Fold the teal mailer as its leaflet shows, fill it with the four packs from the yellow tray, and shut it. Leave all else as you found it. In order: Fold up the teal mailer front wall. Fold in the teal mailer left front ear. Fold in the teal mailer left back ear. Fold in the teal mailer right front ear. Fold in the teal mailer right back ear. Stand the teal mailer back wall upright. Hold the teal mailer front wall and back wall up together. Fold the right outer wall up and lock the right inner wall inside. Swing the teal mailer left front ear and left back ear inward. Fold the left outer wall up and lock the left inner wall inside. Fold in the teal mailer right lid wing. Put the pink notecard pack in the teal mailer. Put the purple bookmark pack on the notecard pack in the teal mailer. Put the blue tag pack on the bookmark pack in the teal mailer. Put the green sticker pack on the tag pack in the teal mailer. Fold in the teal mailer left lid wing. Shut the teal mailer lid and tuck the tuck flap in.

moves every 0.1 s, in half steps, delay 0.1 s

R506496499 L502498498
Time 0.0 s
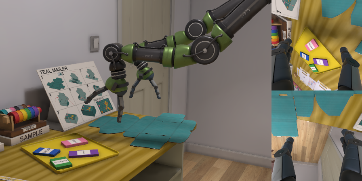C511 R514594687500600500402500521126t500425646i512574647m488574647e576508673 L470586582453588510586548481126t500575645i512426647m488426647e566524561

R506490499e494484501 L502492498
R506476499e494470501 L502478500e494474501
R504458499e494456501 L502460500e494458501
R506444499e498450500 L504446501e494448501
R507440497e498442500 L504442499e494442501
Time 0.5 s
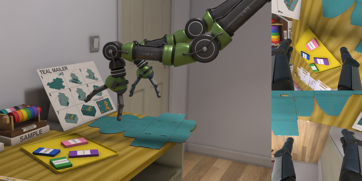C511 R514592687500600500402500521126t500425646i512574647m488574647e576506673 L470584582453588510586548481126t500575645i512426647m488426647e566521561

R509450497e492436501 L504450499e494442501
R507468497e489448502 L504468499e494458501
Re489466502
R504492499
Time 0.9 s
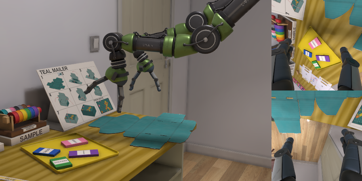C511 R514584687500600500402500521126t500425646i512574647m488574647e576498673 L470576582453588510586548481126t500575645i512426647m488426647e566513561

hold
hold
hold
hold
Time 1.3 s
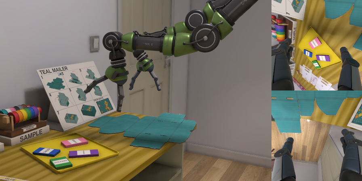C511 R513583687500600500402500521126t500425646i512574647m488574647e576497673 L470575582453588510586548481126t500575645i512426647m488426647e566513561

R501498496497494506500 L510502504499506504500
R495502493496486512500t500503500i500497500m500497500 L521510510497516506500t500496500i500504500m500504500
R482510487490472521500t500509503i500493502m500493502 L541522521494534513500t500495500i500505500m500505500
R473516479487458532500t500503500i500498500m500498500 L563530533491550519500t500492500i500508500m500508500
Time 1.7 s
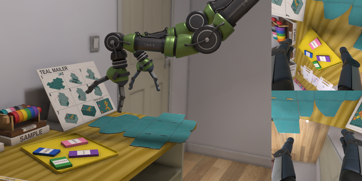C511 R512584686497600498401497517126t500427646i512572647m488572647e577498672 L472576583452587512584549477126t500573646i512429647m488429647e568514561

R464516472483444542500t500503501i500498501m500498501 L588536541490568525500t500495501i500502501m500502501
R465516468480432547500t500512503i500490503m500490503 L608536546488580526500t500486503i500510502m500510502
R469512466482424550500t500502499i500497499m500497499 L622534547485586528500t500495500i500506500m500506500
R477508466486418550500t500503498i500496498m500496498 L628528546483588528500t500492499i500509499m500509499
